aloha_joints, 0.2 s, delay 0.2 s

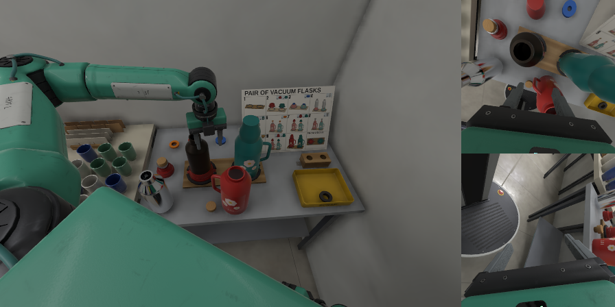R joints -33 8 -11 122 -133 81 -153, 218 -59 -6, -5 73 -68, 32 65 69, 110. L joints 91 63 -97 121 -93 85 99, 480 299 263, -1 0 -100, 65 -76 0, 60. Torso joints 729. Base. Head 27 50. Camera 121 37 736, 57 29 -77, 45 -89 0
[1.580, 1.105, -1.687, 2.113, -1.617, 1.480, 1.721, 0.55, -0.584, 0.138, -0.199, 2.137, -2.315, 1.417, -2.674, 1.00, 0.729, 0.000, 0.000, 0.000, 0.470, 0.872]

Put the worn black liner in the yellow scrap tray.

[1.576, 1.217, -1.661, 2.005, -1.607, 1.496, 1.564, 0.55, -0.584, 0.138, -0.198, 2.138, -2.314, 1.418, -2.673, 1.00, 0.729, 0.000, 0.000, 0.001, 0.469, 0.872]
